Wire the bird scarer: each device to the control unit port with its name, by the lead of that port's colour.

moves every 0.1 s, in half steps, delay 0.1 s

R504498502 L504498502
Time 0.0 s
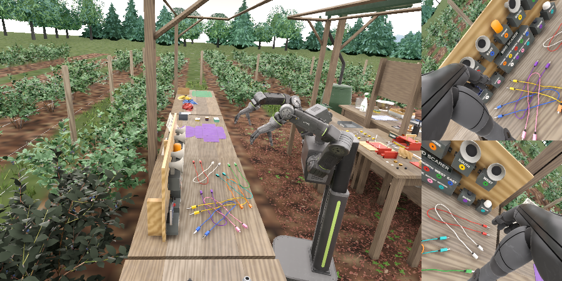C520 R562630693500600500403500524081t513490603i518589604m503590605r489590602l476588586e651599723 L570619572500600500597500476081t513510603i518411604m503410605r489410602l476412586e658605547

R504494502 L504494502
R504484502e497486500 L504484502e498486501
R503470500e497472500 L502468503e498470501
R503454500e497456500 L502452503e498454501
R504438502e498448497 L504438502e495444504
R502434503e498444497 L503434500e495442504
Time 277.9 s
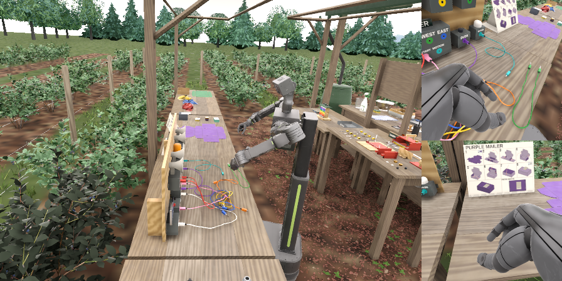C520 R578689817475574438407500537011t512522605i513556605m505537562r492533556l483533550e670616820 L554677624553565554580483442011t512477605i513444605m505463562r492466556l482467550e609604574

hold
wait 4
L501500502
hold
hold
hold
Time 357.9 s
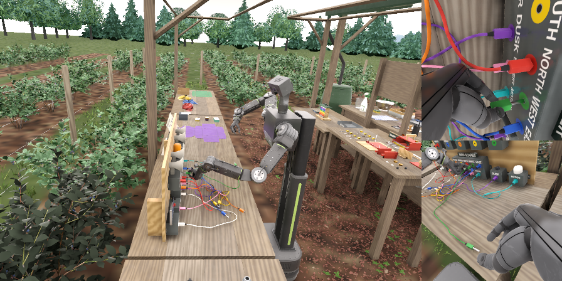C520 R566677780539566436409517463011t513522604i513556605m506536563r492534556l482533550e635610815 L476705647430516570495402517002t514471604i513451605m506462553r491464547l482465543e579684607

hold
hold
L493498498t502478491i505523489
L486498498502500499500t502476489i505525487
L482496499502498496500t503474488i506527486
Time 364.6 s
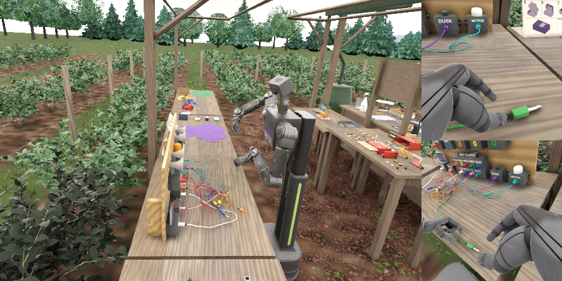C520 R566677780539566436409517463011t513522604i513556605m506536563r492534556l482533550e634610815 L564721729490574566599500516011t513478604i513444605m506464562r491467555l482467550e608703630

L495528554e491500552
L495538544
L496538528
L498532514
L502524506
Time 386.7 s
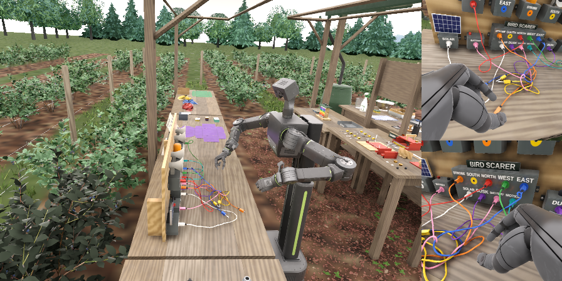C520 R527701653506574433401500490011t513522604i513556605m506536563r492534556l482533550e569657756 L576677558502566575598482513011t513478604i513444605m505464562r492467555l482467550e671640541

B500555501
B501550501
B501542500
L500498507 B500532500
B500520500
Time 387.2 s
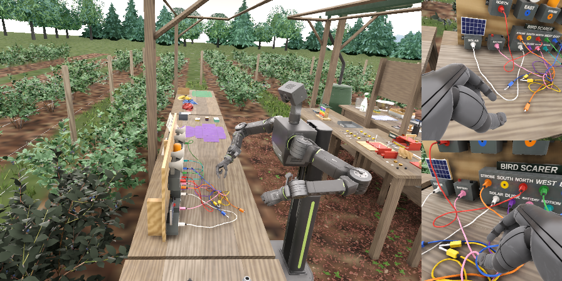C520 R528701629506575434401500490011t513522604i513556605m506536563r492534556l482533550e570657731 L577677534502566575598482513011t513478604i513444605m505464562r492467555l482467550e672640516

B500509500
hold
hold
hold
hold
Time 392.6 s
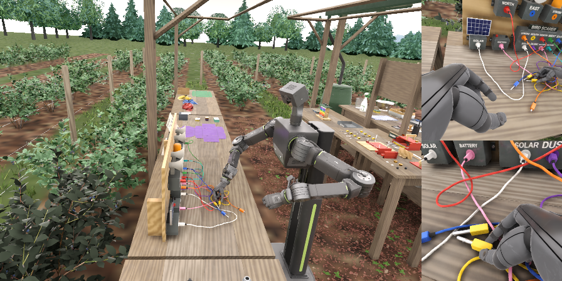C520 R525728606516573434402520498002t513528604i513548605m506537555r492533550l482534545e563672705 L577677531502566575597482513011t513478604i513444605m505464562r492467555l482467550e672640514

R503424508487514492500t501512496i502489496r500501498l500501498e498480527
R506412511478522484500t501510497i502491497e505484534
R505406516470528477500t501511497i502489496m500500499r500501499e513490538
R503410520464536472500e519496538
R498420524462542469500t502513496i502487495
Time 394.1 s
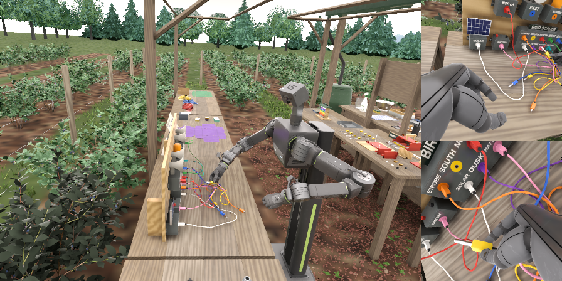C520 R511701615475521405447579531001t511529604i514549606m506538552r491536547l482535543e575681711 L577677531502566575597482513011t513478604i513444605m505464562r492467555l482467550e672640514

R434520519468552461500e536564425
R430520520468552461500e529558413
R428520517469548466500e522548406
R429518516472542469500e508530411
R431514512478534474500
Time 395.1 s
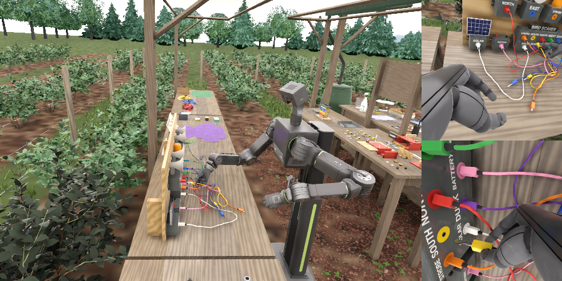C520 R484706619437510423494598518001t512529604i514549606m506538552r491536547l482535543e576690687 L577677531502566575597482513011t513478604i513444605m505464562r492467555l482467550e672640514

Rt501509497i501489496
hold
hold
Rt502510497
hold
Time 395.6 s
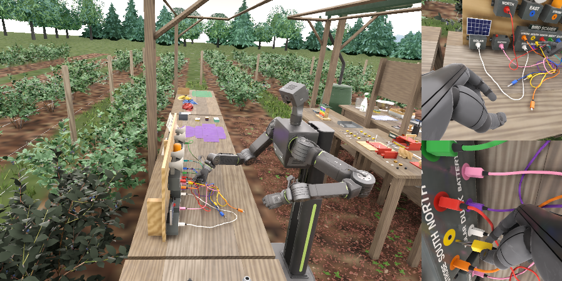C520 R482706619436510423495598517002t511529604i513549606m506538552r491536547l482535543e575689686 L577677531502566575597482513011t513478604i513444605m505464562r492467555l482467550e672640514

hold
R495492506501502492500
R489486508501504484500
R488486507501502484500
R490494503
R492498499
R492500499
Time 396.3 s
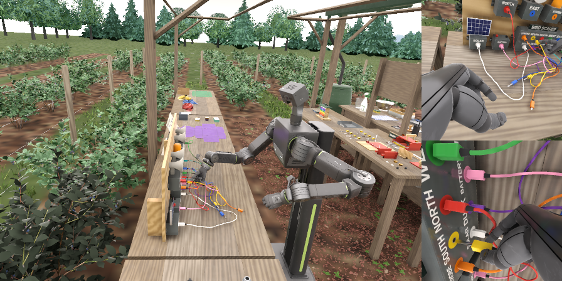C520 R480705620437515424502598518002t511529604i513549606m506538552r491536547l482535543e572687684 L577677531502566575597482513011t513478604i513444605m505464562r492467555l482467550e672640514

R492498499
R490498500
R490498503
R491498502
R494498502
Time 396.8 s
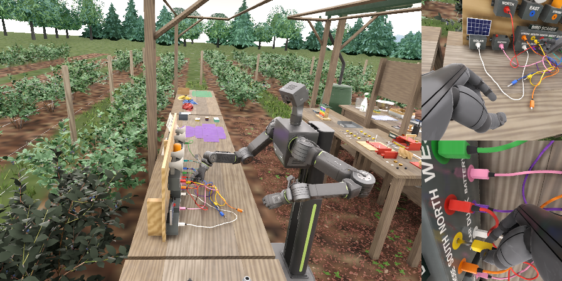C520 R478705619437515424503598518002t512529604i513549606m506538552r491536547l482535543e570686683 L577677531502566575597482513011t513478604i513444605m505464562r492467555l482467550e672640514

hold
hold
hold
R494498502499502498500t502512497i502487496
R486498501t502513496i502486495
R486498501500502497500
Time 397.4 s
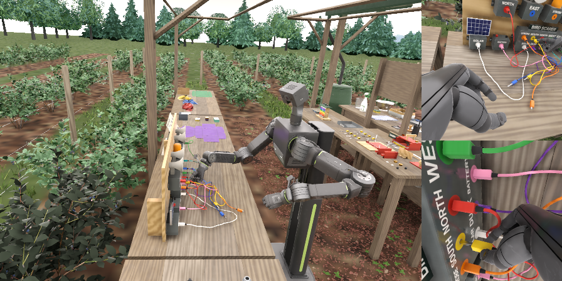C520 R477705619436516424503598518002t511529604i513550606m506538552r491536547l482535543e569685683 L577677531502566575598482513011t513478604i513444605m505464562r492467555l482467550e672640514

R488498501500500497500t503515495i503484494
R490496500499500496500t504517494i504481492
R490498500499500496500t504520492i504478490
R493496500501502494500t504523491i504476489
R493496500t505525489i505474487
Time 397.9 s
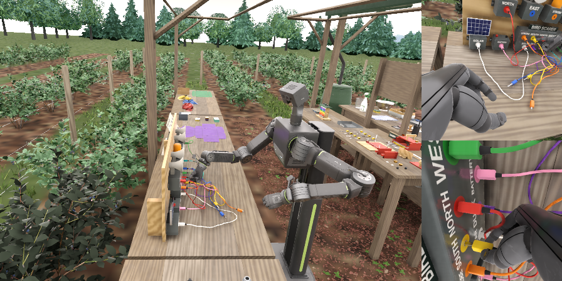C520 R475705619437517425506598518001t511530604i513549606m506538552r491536547l482535543e567683681 L577677531502566575597482513011t513478604i513444605m505464562r492467555l482467550e672640514

R491494502501502494500t505527487i505472485
R488496501500502493500
R486496501500502490500
R483494500500502490500
R482494499500502490500
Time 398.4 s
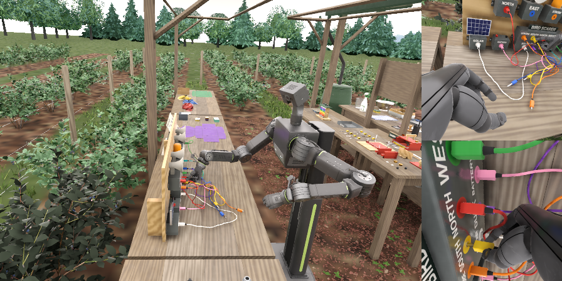C520 R474705619437521425511598518000t508531603i513550606m506538552r491536547l482535543e565681680 L577677531502566575598482513011t513478604i513444605m505464562r492467555l482467550e672640514

R479494498500502490500
R479498498
R477498500499502496500
R480500500
R481498502
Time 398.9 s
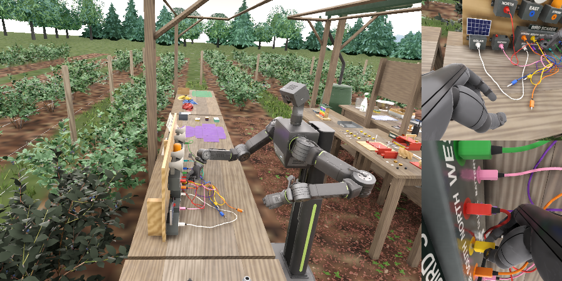C520 R471704619437525426517597518000t507532603i513550606m506538552r491536547l482535543e562678677 L577677531502566575598482513011t513478604i513444605m505464562r492467555l482467550e672640514

R480498500
R480498500
R480498500
hold
hold
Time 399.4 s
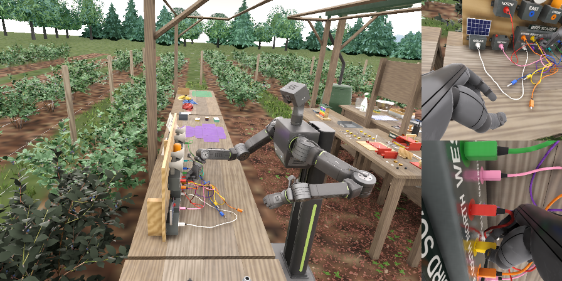C520 R470704619437525426518597518000t505533603i513550606m506538552r491536547l482535543e561676676 L578676531502566575598482513011t513478604i513444605m505464562r492467555l482467550e672640514

hold
R501498502
R512498503t510524489
R515500504t509516494i504478490m500500502r500500501l500500501
Rt507502499i501493497m500499504r500499505l500499503e506508515
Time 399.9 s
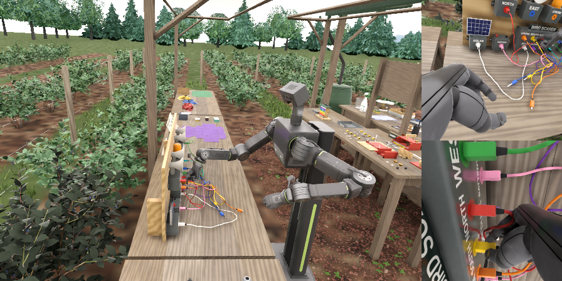C520 R471704619437525426518597518000t507532603i514550606m506538553r491536547l482535543e562678678 L577677531502566575597482513011t513478604i513444605m505464562r492467555l482467550e672640514

Rt506492501i499505499m500499508r501497506l501498506
Rt506491501i499507500m500499505r500498507l500499504
Rt505492501i499508500
Rt502495501m499500502l500500501
Rt500499500i499503500l500500501
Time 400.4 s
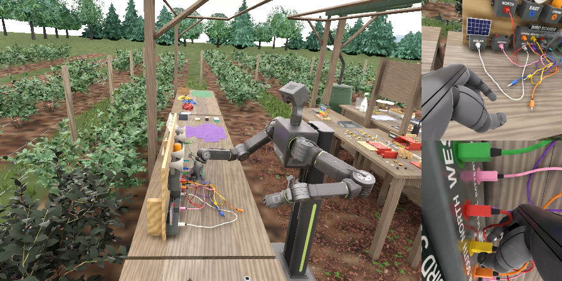C520 R472704620437525426517597518013t514522604i513557605m506536559r491533555l482534548e563678679 L577677531502566575598482513011t513478604i513444605m505464562r492467555l482467550e672640514

R502498503
R509496506m500500502l500500501
R516492511
R526490518i500499500
R535486526i500498500l501500501
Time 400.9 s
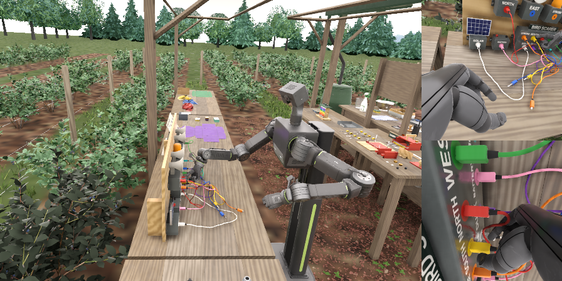C520 R474704621437525426517597518013t513522604i512559605m505536562r491533555l481533549e564680681 L577677531502566575597482513011t513478604i513444605m505464562r492467555l482467550e672640514

R546482535e524520549
R554478539i500497499e526516565
R560476543e529516568
R562478543i500499500e532516563
R557480540e531516552
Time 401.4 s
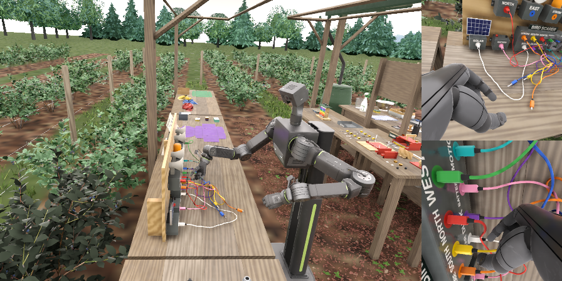C520 R483700628437525427517597518012t513522604i512556605m505536562r491533555l482533550e570684692 L577677531502566575598482513011t513478604i513444605m505464562r492467555l482467550e672640514

R547482532
R531488522
hold
hold
hold
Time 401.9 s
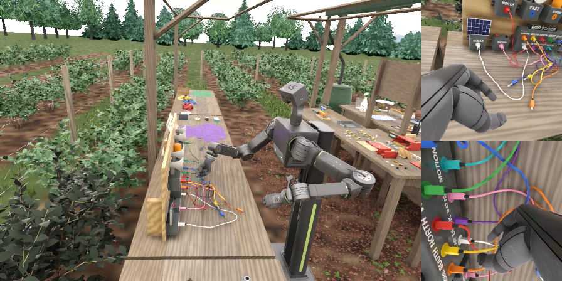C520 R489698632437525426517597518012t513522604i512557605m505536562r491533555l482533550e573685697 L577677531502566575597482513011t513478604i513444605m505464562r492467555l482467550e672640514

hold
R508502497502492509500
R514504489503482518500
R524506479506470528500
R531506472509462538500
R541508462510454547500
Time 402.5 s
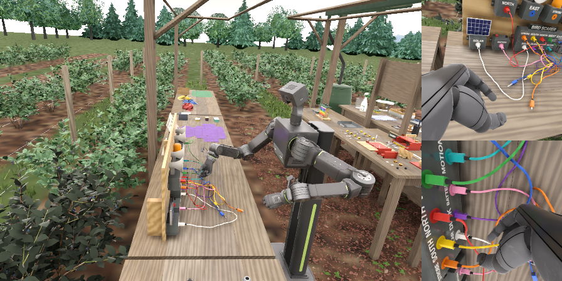C520 R492698629444520419503597522012t513522604i512557605m505536562r491533555l482533550e576687699 L577677531502566575597482513011t513478604i513444605m505464562r492467555l482467550e672640514

R551506454512450553500
R558504451513448558500
R564502449514446559500e526506531
R570502450514444559500e522502533
R573500450513444560500e518498534
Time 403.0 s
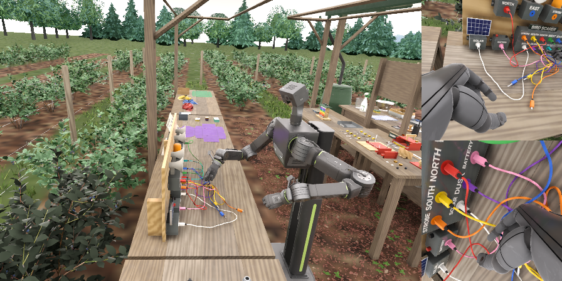C520 R504699618470512405458587524012t513522604i512557605m505536562r491533555l482533550e581689704 L577677531502566575598482513011t513478604i513444605m505464562r492467555l482467550e672640514

R575500454512444559500e514494532
R576500455512444559500e507488532
R576500458510442557500
R574500459510442557500
R571502464510440557500
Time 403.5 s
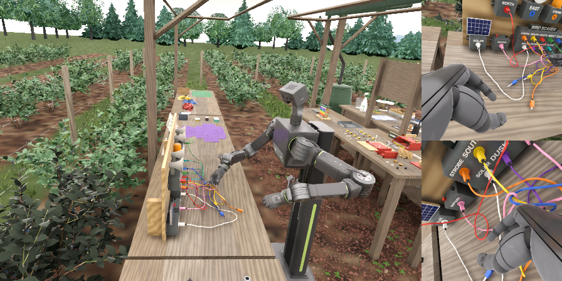C520 R520700609503514401421561507012t513522604i512557605m505536562r491533555l482533550e582686710 L577677531502566575598482513011t513478604i513444605m505464562r492467555l482467550e672640514

R568506467510440557500
R562514469511438554500
R554520469511438552500
R546526471513436550500
R538534474516436551500
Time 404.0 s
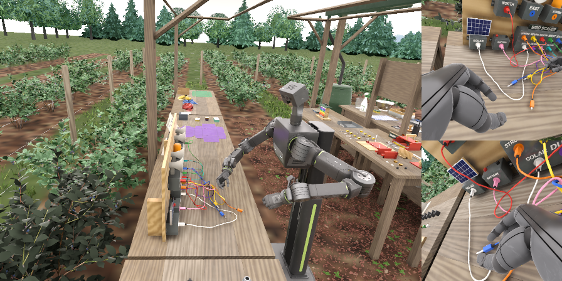C520 R534704601538531413409527469012t513522604i512557605m505536562r491533555l482533550e573677714 L577677531502566575597482513011t513478604i513444605m505464562r492467555l482467550e672640514

R529540476517436550500
R526542475519436548500
R524542472519436548500
R527542470519434546500
R526540471518436544500
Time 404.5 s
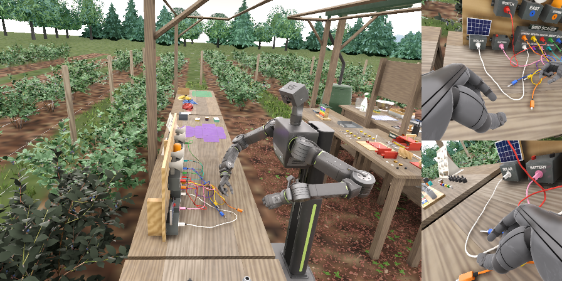C520 R539712597556553436422507438012t513522604i512557605m505536562r491533555l482533550e564672706 L577677531502566575597482513011t513478604i513444605m505464562r492467555l482467550e672640514

R522538473517440540500
R518534477515448534500
R514528482513458528500
R510520487510470520500
R508512494508480514500
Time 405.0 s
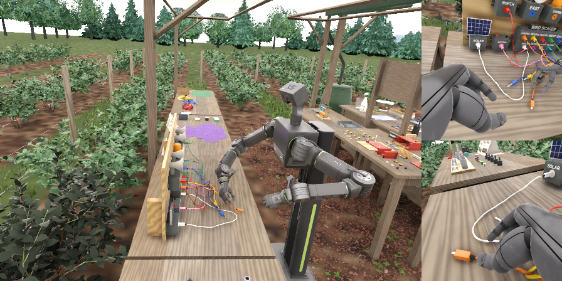C520 R542720593559571463447500415012t513522604i512557605m505536562r491533555l482533550e560673695 L577677531502566575597482513011t513478604i513444605m505464562r492467555l482467550e672640514

R505506496506488508500
hold
R503500500
hold
hold
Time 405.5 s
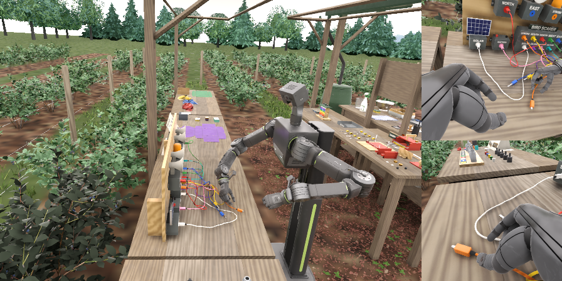C520 R543721593559574468451500413012t513522604i512557605m505536562r491533555l482533550e559672693 L577677531502566575597482513011t513478604i513444605m505464562r492467555l482467550e672640514

R517498492
R531502484
R545514474498502501500
R551528472
R544538475e510516483
R531540484500502500500
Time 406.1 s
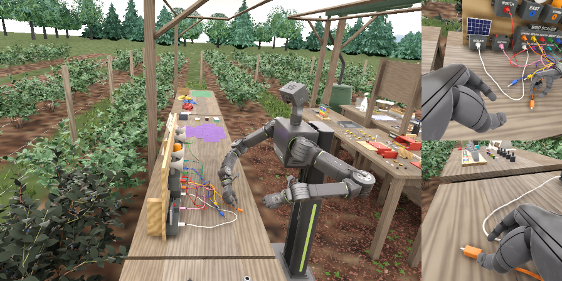C520 R549723588558574467451500413012t513522604i512557605m505536562r491533555l482533550e561674691 L577677531502566575597482513011t513478604i513444605m505464562r492467555l482467550e672640514

R517534492
R510524497
R506514501
hold
R501502502
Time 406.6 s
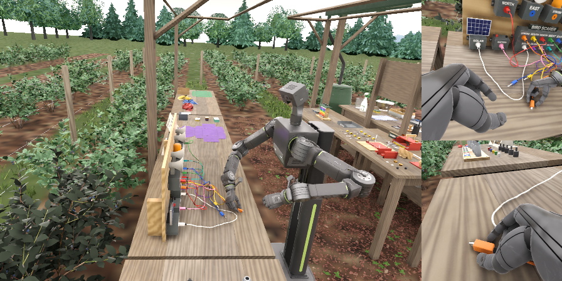C520 R552729587558574467450500413012t513522604i512557605m505536562r491533555l482533550e562676689 L577677531502566575597482513011t513478604i513444605m505464562r492467555l482467550e672640514

Rt499502500i500497500
Rt499504500i500495500
hold
Rt500504500i501494500
Rt500504500i501494500
Rt500504500i501494500
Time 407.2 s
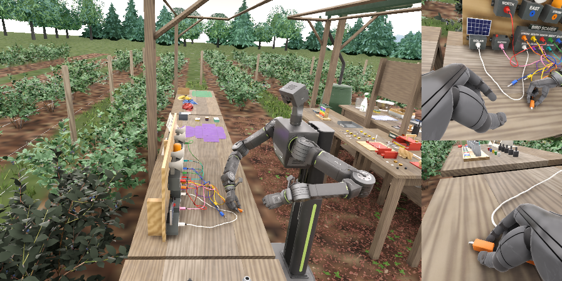C520 R552729587558574467450500413006t513526604i513552606m505536562r491533555l482533550e562676689 L577677531502566575597482513011t513478604i513444605m505464562r492467555l482467550e672640514

Rt499504500i500494500
Rt500504499i501494498
Rt500511496i502487495m500500498r500501498l500500499
Rt502519492i504481490m500500497r500500497l500500498
Rt501521491i503480490
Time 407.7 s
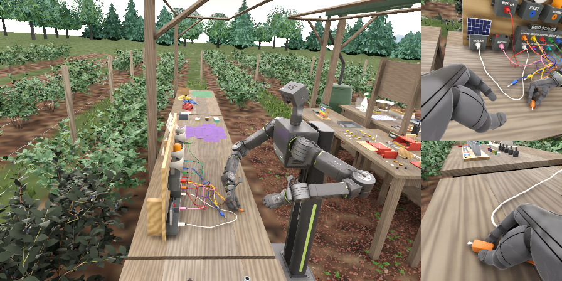C520 R552729587558574467450500413003t514527605i514548606m505536561r491534554l482533549e562676689 L577677531502566575597482513011t513478604i513444605m505464562r492467555l482467550e672640514

Rt502522491m500500497r500500498l501500498
Rt500515495i502486495m500500497r500500498l501501498
Rt500509498i500491497r500500498
Rm500500497r500500498l500500498
Rt501511497i502489496r500500498l500500498
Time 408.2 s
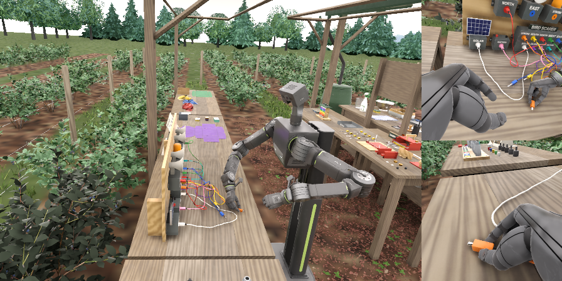C520 R552729587558574467450500413002t513528604i513548606m505536557r492534551l482534546e562676689 L577677531502566575598482513011t513478604i513444605m505464562r492467555l482467550e672640514

Rt500510497i501490497m500500498r500500498
R501498502m500500498r500501498l500500498
R501490502501502502500l500501498
R504478502501504504500m500501498
R504460502500504510500t501510497r500501499
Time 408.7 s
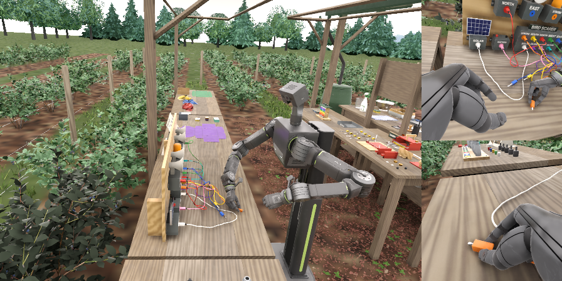C520 R552729587558575467450500413002t513528604i513549606m505537554r492534548l482535543e561675690 L577677531502566575597482513011t513478604i513444605m505464562r492467555l482467550e672640514

R507444502499500516500
R510424503496494528500r500501499
R512410506492488536500t501512496i502487495r500501499
R513400510486478545500t502514495i503485494e474446535
R512396516484470549500t502516494i503483493
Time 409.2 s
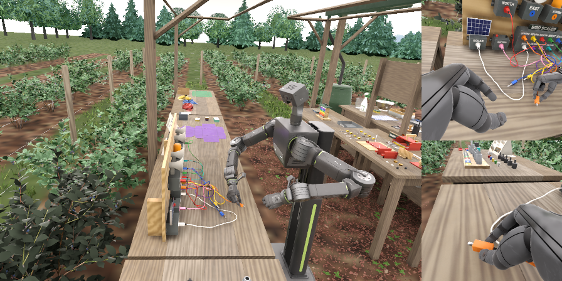C520 R553716587546582466453490412003t513528604i513548606m505538553r492536547l482535543e557668695 L577677531502566575598482513011t513478604i513444605m505464562r492467555l482467550e672640514

R506398521484460549500t502518493i503482492
R501404524486454548500t502520492i503480491
R496414528488448544500t503521492i503479490
R491424532492446543500t504520492
R485436536497444540500t506520492
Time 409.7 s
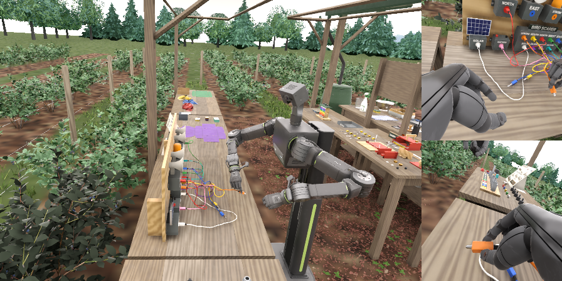C520 R552698591526591468485471405001t511529604i516548606m505537553r492536547l482535543e553656701 L577677531502566575598482513011t513478604i513444605m505464562r492467555l482467550e672640514

R479444538502442539500
R474454539506440538500
R472460539510440540500
R470466540513442540500
R467470540516444541500
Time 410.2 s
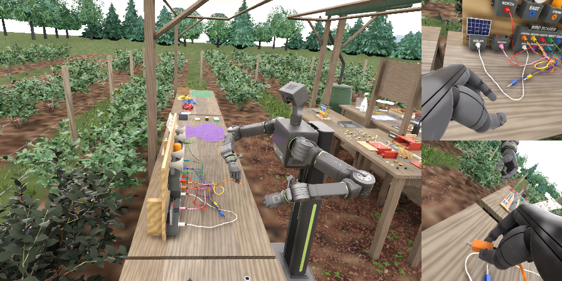C520 R547688599511597478530476408002t513528604i515548606m505537553r492536547l482535543e550650701 L577677531502566575597482513011t513478604i513444605m505464562r492467555l482467550e672640514

R464474542517446540500
R461476542518446541500e482446483
R461478542520448543500e484448482
R458480541519450546500e486450485
R456484541519452546500e489448488
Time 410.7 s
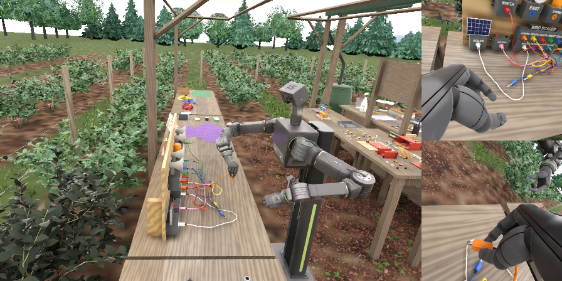C520 R539684607489599490565499424002t514528604i515548606m505537553r492536547l482535543e547641698 L577677531502566575597482513011t513478604i513444605m505464562r492467555l482467550e672640514

R454484539516452545500e491436494
R452484539516452545500e492420496
R450486540515452546500e497424502
R446486541515452546500
R444486542513450548500t504518493i502483492
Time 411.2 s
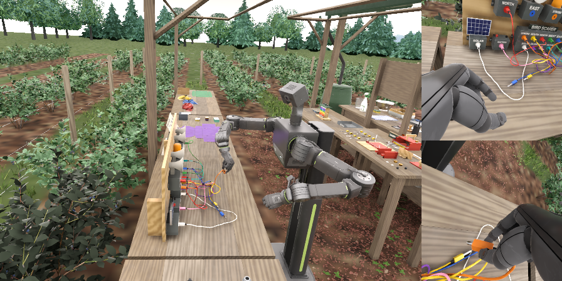C520 R528681614462592492582530451002t514528604i515548606m505537553r492536547l482535543e546628698 L577677531502566575597482513011t513478604i513444605m505464562r492467555l482467550e672640514

R441488542512450549500t504516494i502485493e505456514
R438488541509450548500t503509497i500491497e508456521
R437488540506450548500e508464521
R437488540506450548500i499490496e510476527
R436490538503450548500i501489496
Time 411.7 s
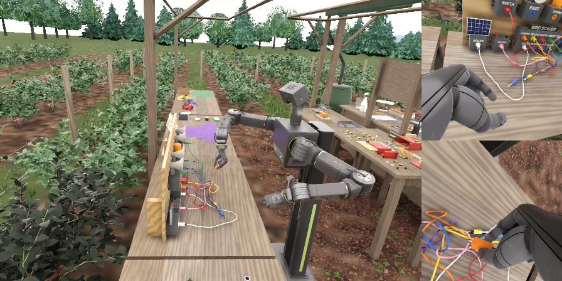C520 R515678622438576480579559482002t516528604i513549606m505537553r492536547l482535543e547620701 L577677531502566575597482513011t513478604i513444605m505464562r492467555l482467550e672640514

R433490540503450548500t500508497
R432490539502450549500t499509498
R432490539502450549500
R432492536500450550500t500511497i502488496
R432492536498450551500t501514496i503486495
